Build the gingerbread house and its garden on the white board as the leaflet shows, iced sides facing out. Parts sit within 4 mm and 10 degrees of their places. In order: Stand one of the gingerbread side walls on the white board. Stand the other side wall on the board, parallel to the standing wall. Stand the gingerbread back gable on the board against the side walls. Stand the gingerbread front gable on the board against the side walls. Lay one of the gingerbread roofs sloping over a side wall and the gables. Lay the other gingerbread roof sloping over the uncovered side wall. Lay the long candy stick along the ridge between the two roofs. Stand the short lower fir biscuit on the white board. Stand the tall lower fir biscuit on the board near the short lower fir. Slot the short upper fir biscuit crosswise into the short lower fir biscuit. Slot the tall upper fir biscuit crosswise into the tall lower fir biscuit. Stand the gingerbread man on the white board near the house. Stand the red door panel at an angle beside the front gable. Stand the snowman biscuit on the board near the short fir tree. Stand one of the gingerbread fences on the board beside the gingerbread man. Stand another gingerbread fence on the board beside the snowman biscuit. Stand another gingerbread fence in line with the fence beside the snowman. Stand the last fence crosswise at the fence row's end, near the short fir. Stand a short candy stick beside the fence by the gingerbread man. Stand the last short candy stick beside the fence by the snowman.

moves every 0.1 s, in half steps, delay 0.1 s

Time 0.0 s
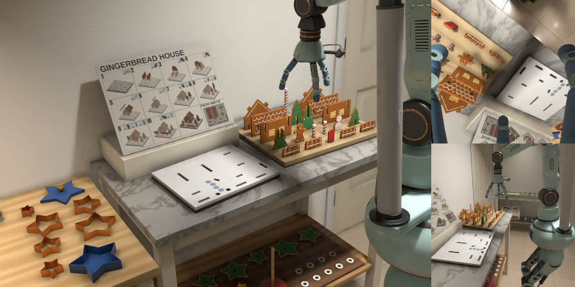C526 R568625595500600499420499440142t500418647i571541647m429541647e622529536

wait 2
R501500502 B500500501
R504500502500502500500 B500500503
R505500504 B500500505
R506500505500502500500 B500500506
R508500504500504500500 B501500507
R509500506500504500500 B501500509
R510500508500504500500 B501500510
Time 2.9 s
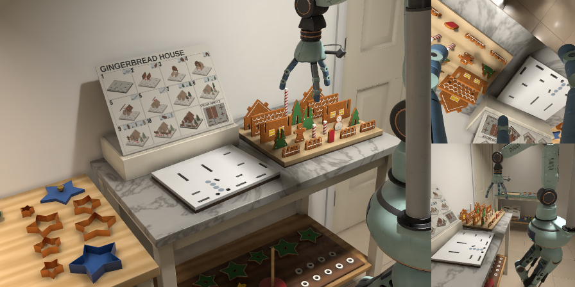C526 R568625596500600499420499441142t500418647i571541647m429541647e621529535

R523500516500510500500 B502500524
R522500514500510500500 B501500524
R523500516500510500500 B501500524
R526500516500510500500 B501500524
R523500516502510499500 B501499523
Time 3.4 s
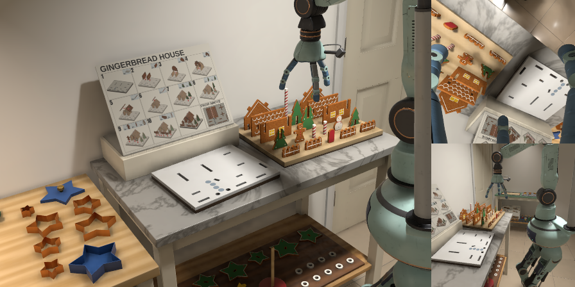C526 R568625596500600499419499441142t500418647i571541647m429541647e620529535

R520500515502508499500 B501499522
R520500515500508500500 B501500521
R519500514500508500500 B501500521
R518500512500508500500 B501500520
R519500514500508500500 B501500520
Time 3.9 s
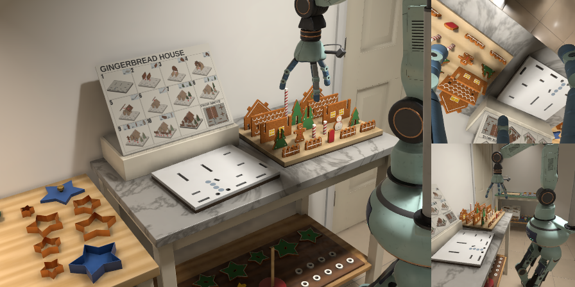C526 R568625596500600499419499441142t500418647i571541647m429541647e620529534

R519500514500508500500 B501500518
R517500510500506500500 B501499517
R514500510500506500500 B501499516
R514500510502506499500 B501500515
R514500510502506499500 B501500514
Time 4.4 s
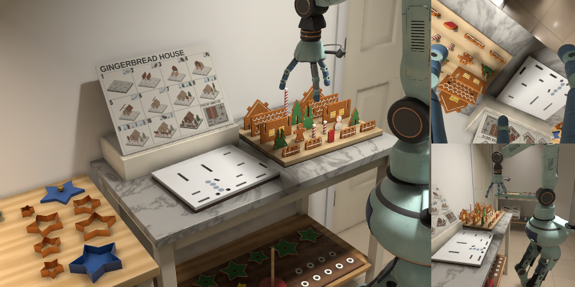C526 R568625596500600499419499441142t500418647i571541647m429541647e620529534

R512500507500506500500 B500500513
R510500508 B500500512
R510500508500504500500 B501500510
R509500506 B501500508
R506500505500502500500 B500500507
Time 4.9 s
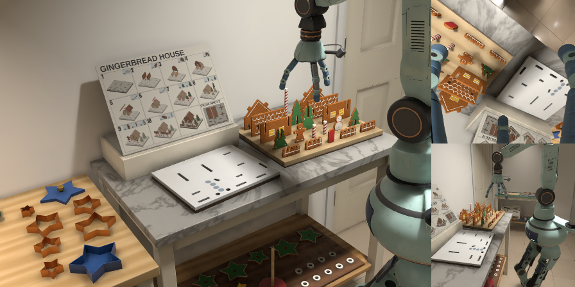C526 R568624596500600499419499441142t500418647i571541647m429541647e619529534

R505500504500502500500 B500500506
R506500501 B500500504
R503500501 B500500502
R501500502
hold
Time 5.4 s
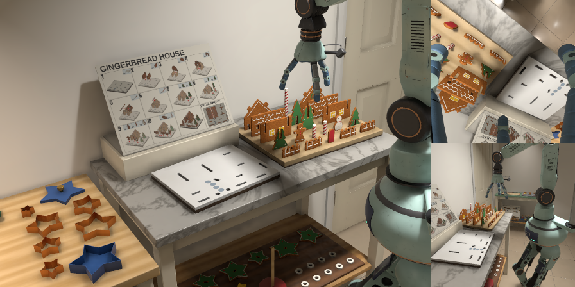C526 R568625596500600499420499440142t500418647i571541647m429541647e619529533

hold
R495490511500502500500t500502500i498499500m502499500
R487484523500508500500t500512500i490494500m510494500
R478498542500526500500i490494500m510494500
R469520557500544500500t500510499i491495499m509495499
R470534562500558500500t500507499i491495499m509495499
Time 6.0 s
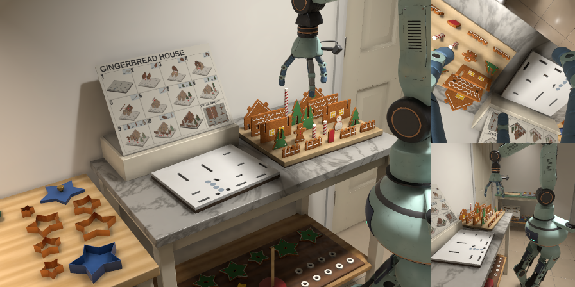C526 R565623601500600499415499448128t500428647i563536647m438536647e616529537

R473538557500566500500t500506500i490495500m510495500
R476540553501568502500t500506500i489494500m511494500
R476542550503568501500t500506500i489494500m511494500
R477544552503568501500t500507500i490494500m510494500
R477544552501568502500t500508500i490494500m510494500
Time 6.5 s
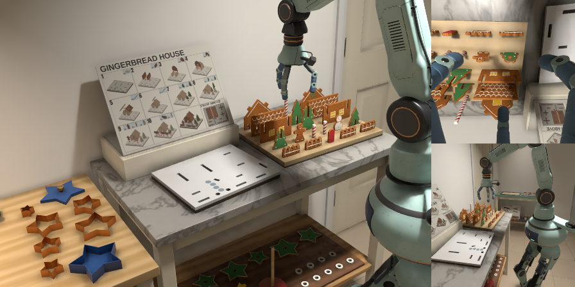C526 R558634616500600499400500506100t500438646i548528647m452528647e605534553

R479546551501570502500t500508500i490494500m510494500
R481548550501570502500t500509500i490494500m510494500
R479548548501568502500t500509500i490494500m510494500
R478550546501566502500t500510500i490494500m510494500
R478556546501558502500t500512500i490494500m510494500
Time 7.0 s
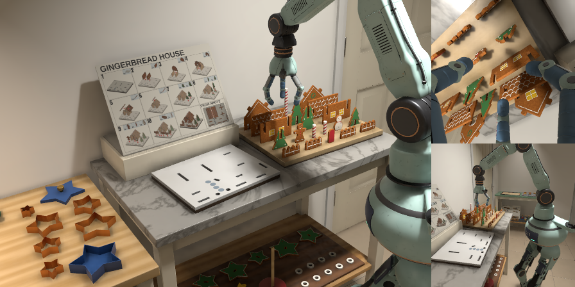C526 R552646630500600499424500565070t500450646i534520647m466520647e595541567

R482560541500544500500t500512500i490494500m510494500
R490552524502524499500t500512500i491495500m509495500
R497538509503508501500t500512500i495497500m505497500
R500520500501502502500t500512500i496498500m504498500
R500506500t500503499i495497498m505497498
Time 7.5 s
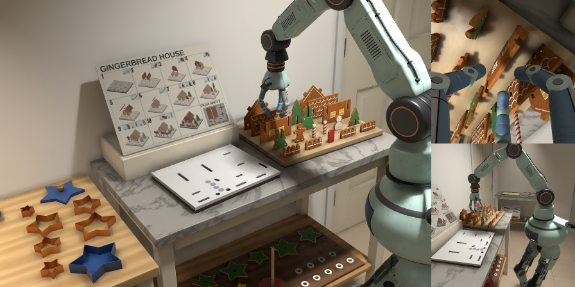C526 R548661638500600500451500587038t500468647i521512647m479512647e589550578

Rt500512495i482489491m518489491
Rt500503499i496498498m504498498
Rt500513496i488493494m512493494
Rt500495503i509506505m491506505
R500512500t500499501i503502502m497502502
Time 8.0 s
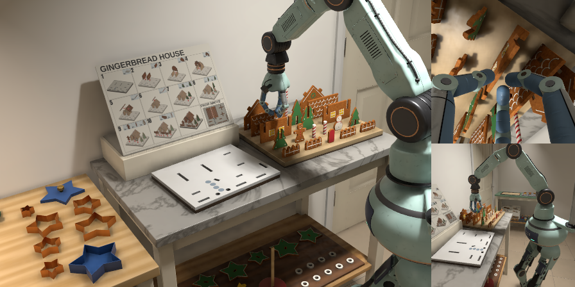C526 R548661638500600500451500587013t500480644i510506642m490506642e589550578

R500530500499500498500t500495503i510506505m490506505
R500540500
R500540500
R500534500
R500528500t500501500i499499500m501499500
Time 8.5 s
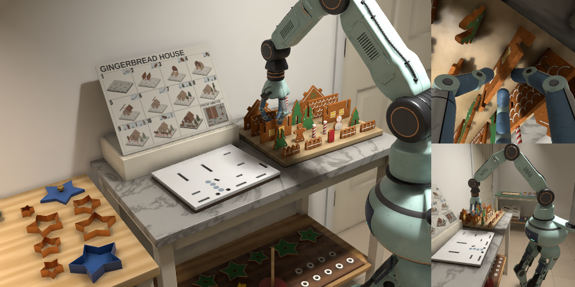C526 R548669638501600499451501587027t500478646i518511647m482511647e586553581

R500518500t500505500i496497500m504497500
hold
Rt500505500i495497500m505497500
Rt500505500i495497500m505497500
Rt500504500i495497500m505497500
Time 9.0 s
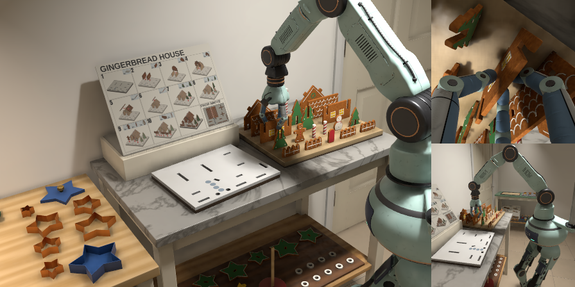C526 R548673638501600499451501587018t500482646i515508647m485508647e585555582

Rt500505500i495497500m505497500
Rt500499500i495497500m505497500
Ri494497499m501500499
Rt500499500i494496499
Rt500505498i496497497m505497497
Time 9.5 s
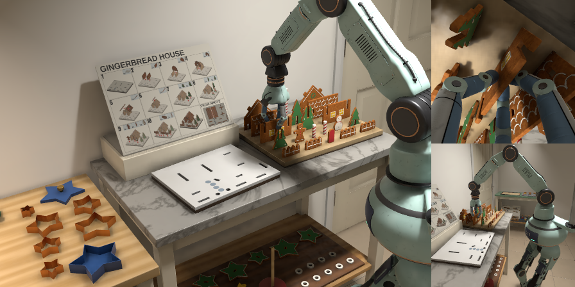C526 R548673638501600499451501587009t500484647i509505648m491505647e585555582

Rt500509496i492495494m510494495
Rt500513494i488492491m514491492
R500492500i487492491m513492492
R500478500
R499462498
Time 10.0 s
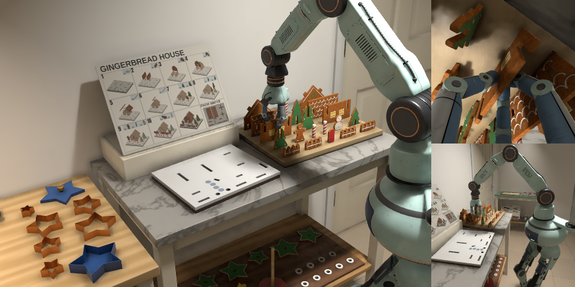C526 R548672638501600499451501587003t500486646i506504646m494504645e585555582

R499452498
R485450489500504500500
R464454472500508500500
R436462452498522501500
R414474435498538501500
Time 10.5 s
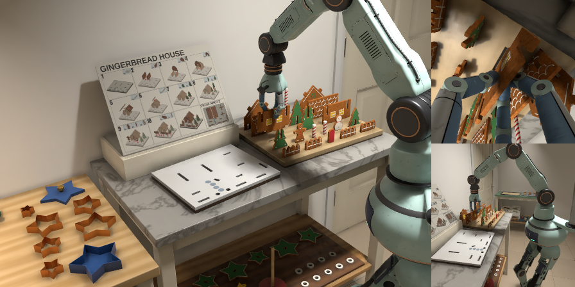C526 R544660635500600500454500589003t500486646i506504646m494504645e587550576

R400486425499552503500
R397496420498562504500
R398504422496566505500
R397510423496566505500
R395514421495568503500
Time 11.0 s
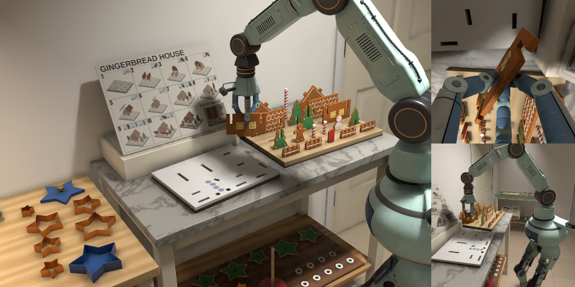C526 R518657615499600499501501600003t500486646i506504646m494504645e578551568

R398514422495566503500
R398516422495568503500
R398518422494568502500
R399518423492560503500
R402518427493552505500
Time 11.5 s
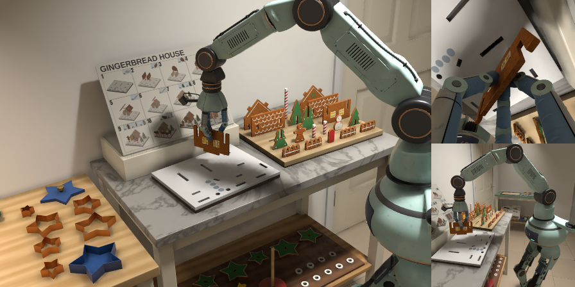C526 R491661593496600497560505580003t500486646i506504646m494504645e564560562

R417520435497538502500
R435520450498522501500
R460522469498510501500
R481526486i488493492
R495520496
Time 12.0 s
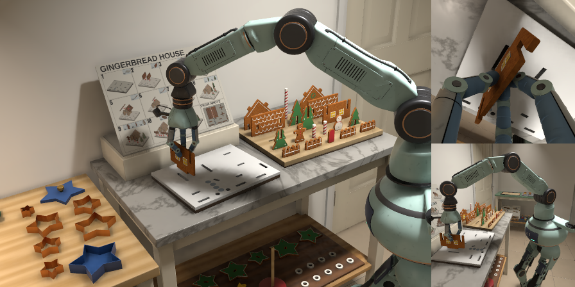C526 R471667577495600495581507558003t500486646i506504646m494504645e552572557

R500508500i488492492
hold
hold
R500500500
R502502499499502496500
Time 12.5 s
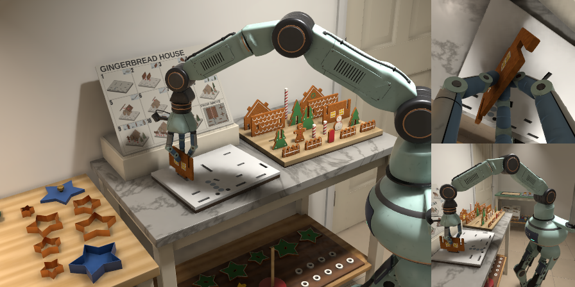C526 R470669576494600495581508558003t500486646i506504646m494504645e551573557

R502504496502502492500
R501508497
R500510500501500497500
R500510500
R500512500
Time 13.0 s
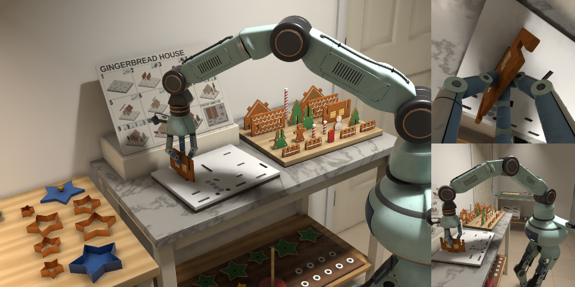C526 R470671576499600496582504557003t500486646i506504646m494504645e550576557

R502512499
R502508499
R500504500
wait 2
Rt500509496i490494493m510494494
Rt500503499i496498498m504498498
Rt500499500i501500500m499500500
Rt500497500i503501500m497501500
Rt500495500i504502500m496502500
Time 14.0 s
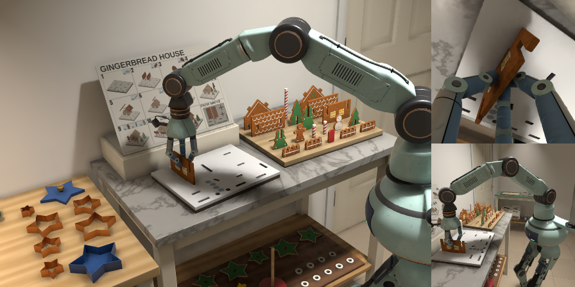C526 R470673576498600496582504557005t500485647i507505646m494505646e549577557

Rt500494499i508504500m492504500
Rt500495500i508504500m492504501
Rt500501500
R500498500
R500482500t500502500
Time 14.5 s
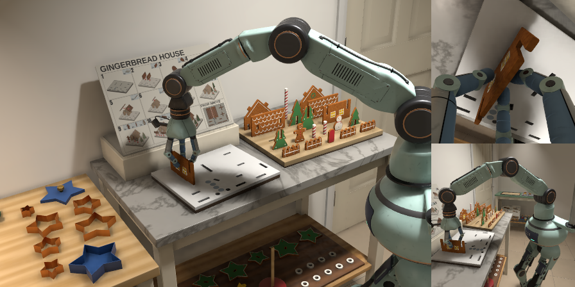C526 R470673576499600496582504557021t500479646i515509646m485509646e549577557

R501462502
R503446505m499500500
R510438508
R533440523500498500500
R558448543500494500500t500497500i503502500m497501500
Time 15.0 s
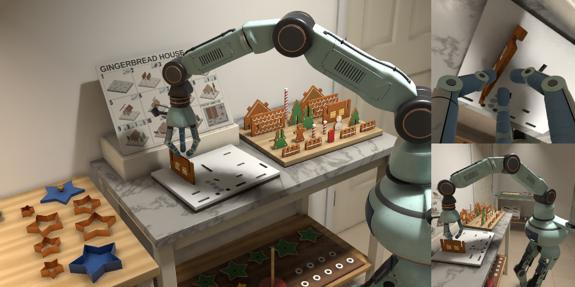C526 R471663577498600496582504557022t500481646i516509646m484510646e552572556

R582460560500486500500
R599470570502478499500
R607478575502470499500
R611486574502464499500
R612490576502460499500
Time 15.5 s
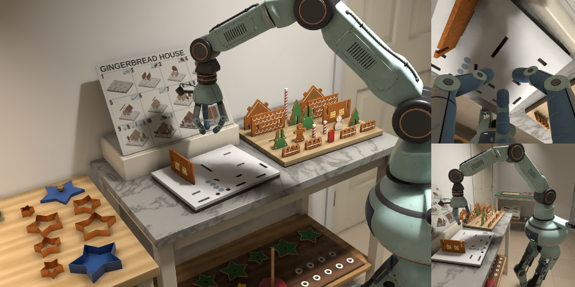C526 R494652593498600496571504570028t500478646i519511646m481510646e568556561

R612492576503458498500
R612496576503458498500
R610500575502458499500
R611500577502458499500
R612502576501458497500
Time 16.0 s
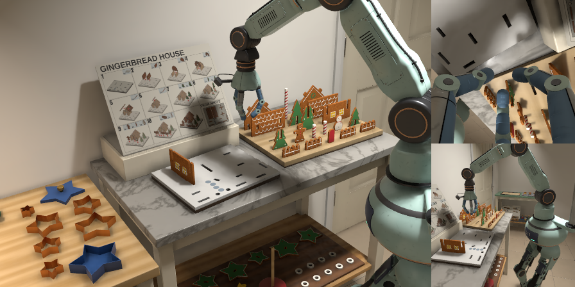C526 R524651614499600497540503592028t500478646i519511646m481511646e583547566

R611502574501458497500
R612504576502458499500
R612506576503458498500
R611506574503458498500
R611508574502458499500
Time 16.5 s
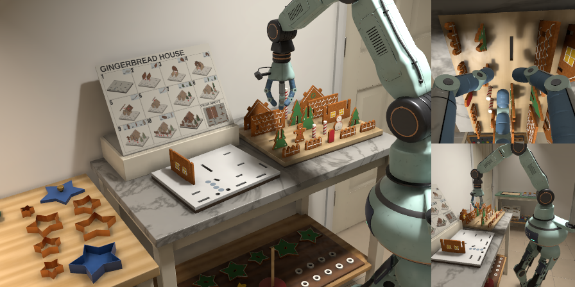C526 R554652636499600497502503600028t500478646i519511646m481511646e594545573

R612508576502458499500
R611508574502460499500
R611510574502462499500
R610514573502468499500
R608516574503474498500
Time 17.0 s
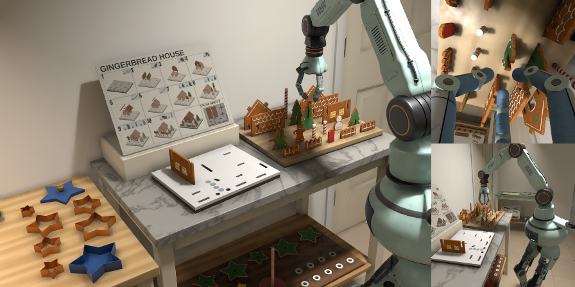C526 R585654656499600498464502593028t500478646i519511646m481511646e604547584

R594518564503482498500
R575520550502490499500
R546524532
R523528516
R507520507
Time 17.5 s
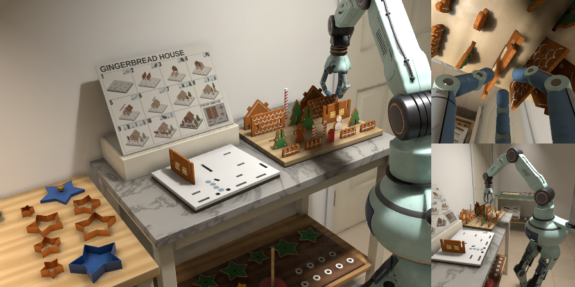C526 R607659672499600499451501587028t500478646i519511646m481511646e613555596

hold
hold
hold
R500518500
R500536500500498500500
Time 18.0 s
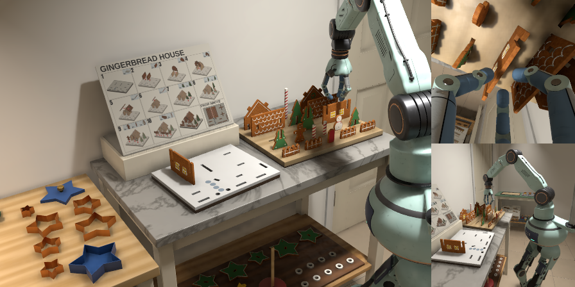C526 R608662673500600500451500587028t500478646i519511646m481511646e613556597

R500542500
R500538500
R500530500
R500524500t500505500i497498500m504498500
hold
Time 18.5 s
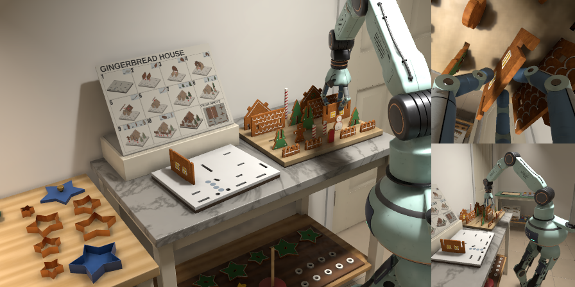C526 R608672673500600499451500587028t500478646i519511646m481511646e613560601

R500504500t500505500i497498500m504498500
Rt500505500i497498500m504498500
Rt500505500i497498500m504498500
Rt500505500i497498500m504498500
Rt500505500i496498500m504498500
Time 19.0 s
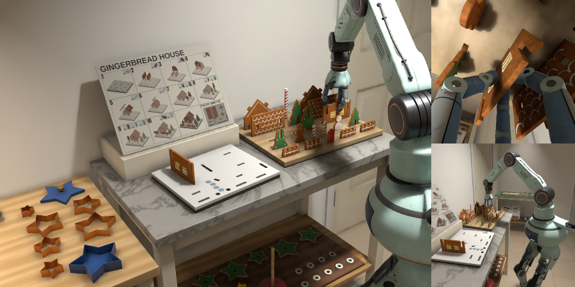C526 R608673673500600499451500587015t500486647i515508646m487508647e613560602

Rt500499500i496498500m500499500
Rt500499500i496497500m499500500
Ri496497500
Ri496497500
Ri495497500
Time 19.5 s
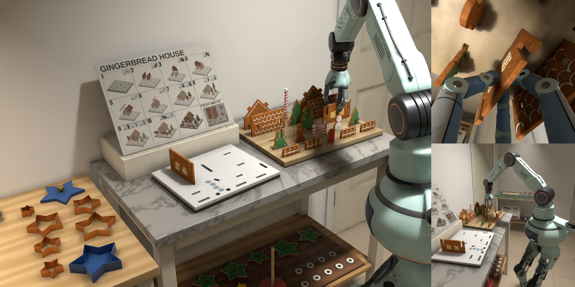C526 R608673673500600499451500587012t500486647i511507647m487508647e613560602

Ri495496499
Ri494496499
Rt500506497i495496496m506497497
Rt500510495i490493493m511494494
R500498500t500513494i487491490m514492492
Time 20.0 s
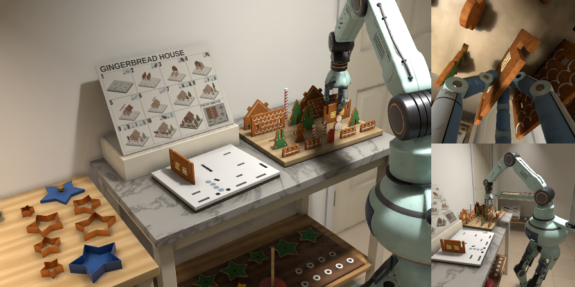C526 R608673673500600499451500587007t500486647i506505647m489507646e613560602

R500484500m510493494
R500466500m508494495
R498446497
R493428490500498500500i489490492
R475414471500492500500
